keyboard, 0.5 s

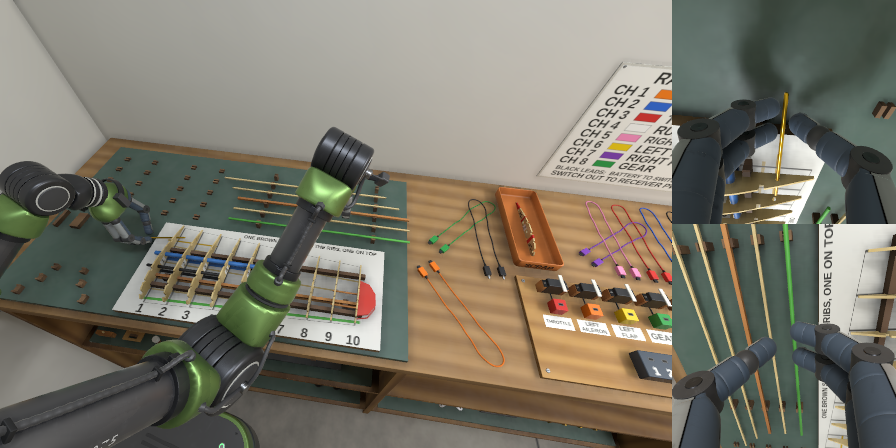R 34 506 453, 2 99 13, -14 13 -98, 11, tips 0 -15 145, 12 13 146, -12 14 147. L -441 608 433, 21 98 -2, 12 0 99, 8, tips 0 13 145, 12 -12 147, -12 -12 147. Base. Camera 650, 3 79 62, 100 -4 0

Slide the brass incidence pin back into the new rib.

L> f7 x1
